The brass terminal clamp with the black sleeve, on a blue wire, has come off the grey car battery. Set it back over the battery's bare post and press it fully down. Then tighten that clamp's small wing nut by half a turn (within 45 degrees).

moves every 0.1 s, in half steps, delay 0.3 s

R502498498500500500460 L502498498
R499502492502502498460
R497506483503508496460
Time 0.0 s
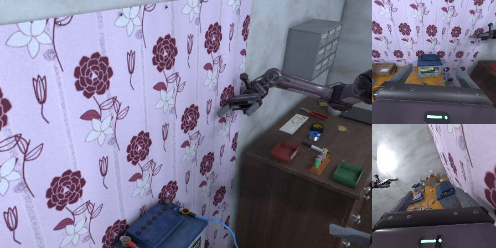C528 R542626502443510418425534556110e656623537 L563622355432525568571502570110e676639313

R493510470505514495500
R488514462507518493460 L504500499
R485518453509522491460
R482522447510526489460
R482524445510530489460
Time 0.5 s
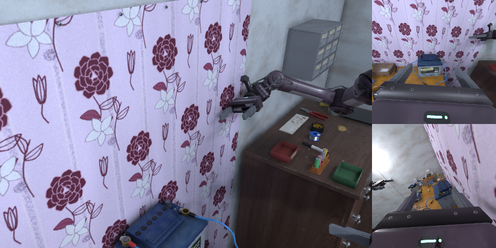C528 R540628498438515423431535563083e657626535 L563622355432526568571502570110e676639313

R482524445512530490471
R482524445512528488500
R480524444512528488500
R482526447512530488500
R484526447510530487500e467526479
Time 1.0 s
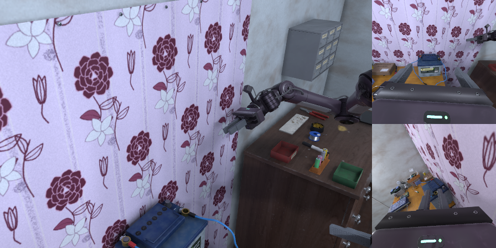C528 R535635483423529443452534581018e661634528 L563622355432526568571502570110e676639313

R484524447510530489500
R482524447512528490500
R484524447512528488500
R484524449512530488500
R488522449510528489500
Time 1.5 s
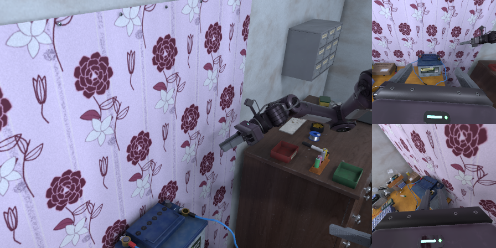C528 R529642467415542469480529594018e653640523 L563622355432526568571502570110e676639313

R491522452510524489500
R491522456510522489500
R490522458508522489500
R492522458508524489500
R491522454508524489500
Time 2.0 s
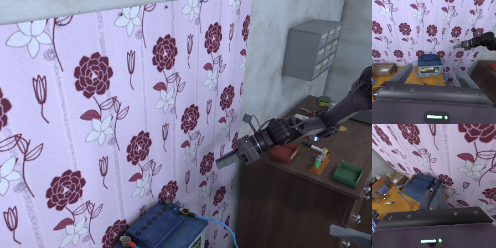C528 R524648452416554498509519598018e629641518 L563622354432526568571502570110e676639313

R490522450510526489500
R490522446512528490500
R488522449512528488500
R484532459510522489500
R478548472505516493500
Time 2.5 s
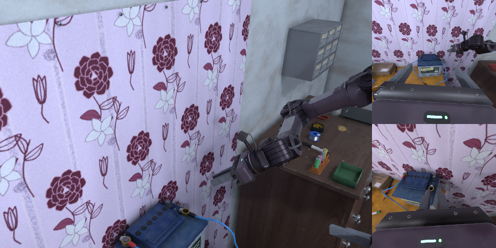C528 R520655440425561524535508593018e599629508 L563622355432526568571502570110e676639313

R471556491503510496500
R470558509500504498500
R475550516
R482536513
R491520507
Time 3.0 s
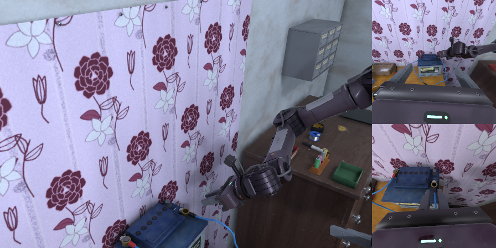C528 R514667433433564537548500588018e592630493 L563622354432526568571502570110e676639313

R497506504
R502500502
hold
hold
hold
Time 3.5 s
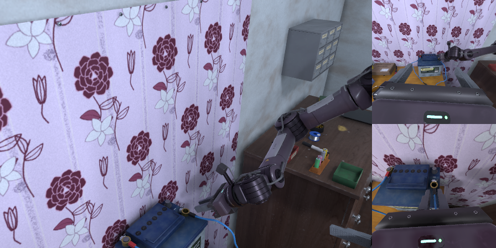C528 R510674435433564537548500588018e594632492 L563622354432525568571502570110e676639313

hold
R503496505 L502498502
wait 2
R501502504
R493516507
R482530511500502500500
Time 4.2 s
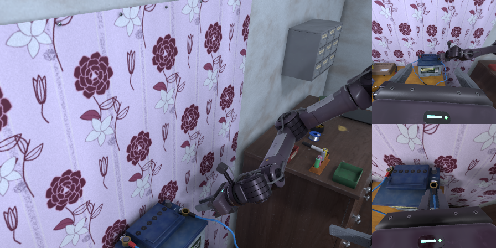C528 R510673436433564537548500588018e594632492 L563622354432525568571502570110e676639313

R478536513
R478534513
R482528511500500500500e505512479
R488522510
R495512505
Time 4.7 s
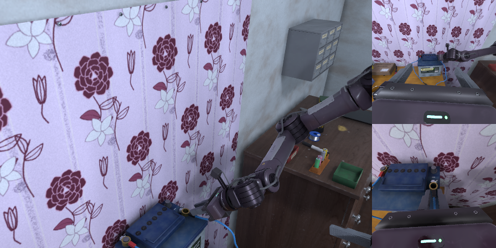C528 R506680438433564538549500587018e595634490 L563622354432526568571502570110e676639313

R499502504
hold
R502498502500500500482
R502498502
hold
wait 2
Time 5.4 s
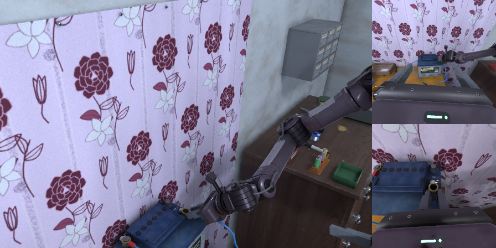C528 R504684439433564538549500587018e596635488 L563622354432526568571502570110e676639313

hold
hold
hold
R493484507
R482470513502502502500
R468474523505506509500
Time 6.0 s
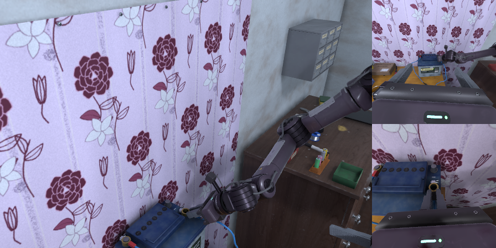C528 R503684439433564538549500587011e596635488 L563622354432525568571502570110e676639313

R457488532508510513500
R455492531508510513500
R459494528506508513500
R470494522506506511500
R481496517505504507500
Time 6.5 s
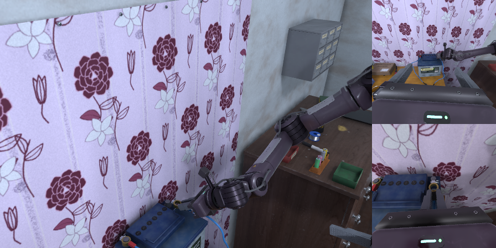C528 R495680444432558544554499584011e592632487 L563622354432526568571502570110e676639313

R493496509
hold
hold
hold
R502502502500502502500
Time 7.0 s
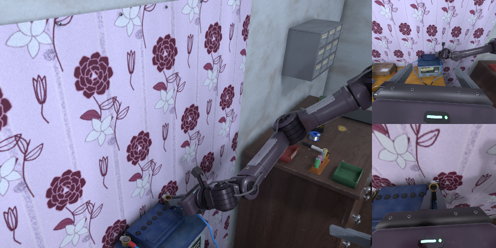C528 R489679448430552549557500582011e589629483 L563622354432526568571502570110e676639313

R502506502498502502500
R502506500
R501504504
R499500506498500500500
R497500508496500497500
R497500506493498491500
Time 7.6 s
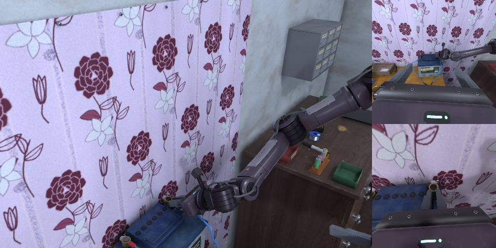C528 R489681448430552549558501582011e589630482 L563622354432525568571502570110e676639313

R499502504490500486500
R501502504490500486500
R502504502492500487500
hold
hold
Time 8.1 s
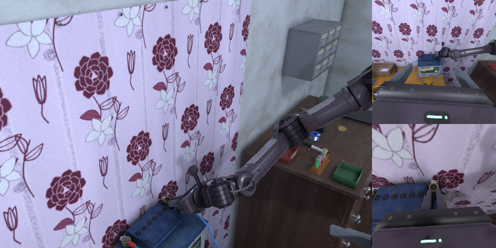C528 R488681449434559546558502582011e591631482 L563622354432525568571502570110e676639313

hold
hold
R501508504497498495500
R501514504495498493500
R501518504493500491500
